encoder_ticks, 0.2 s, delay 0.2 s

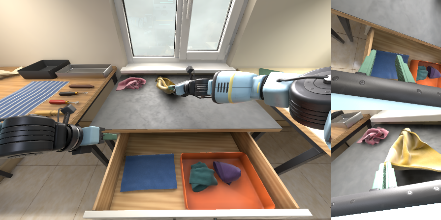R joints 136 15 -128 63 -134 -5 73, 793 -34 274, 67 63 -40, 66 -75 -8, 3. L joints 141 67 -111 140 60 -58 -95, 472 218 251, 51 -26 -82, -3 -96 28, 44. Torso joints 258. Base. Head 0 43. Camera 241 0 611, 73 0 -68, 0 -100 0
3591,2223,595,2760,524,1991,2880,3,3654,2814,781,3636,2728,1390,964,44,258,0,0,2048,2047,2537

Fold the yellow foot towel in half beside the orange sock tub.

3648,2260,613,2858,540,2067,2870,1,3642,2838,780,3626,2694,1455,901,47,259,0,0,2048,2048,2538
